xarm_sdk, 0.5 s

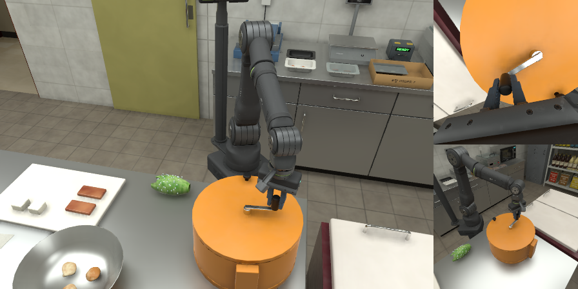R 440 -193 226, 0 0 -100, -84 -54 0, 24. Camera 924 -699 951, -68 42 -60, 53 85 0
arm.set_servo_cartesian([440.0, -192.7, 226.1, -180.0, 0.0, -57.3])
arm.set_gripper_position(182)

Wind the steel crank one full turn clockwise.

arm.set_servo_cartesian([472.5, -243.5, 223.0, -179.9, 0.2, -99.4])
arm.set_gripper_position(2)
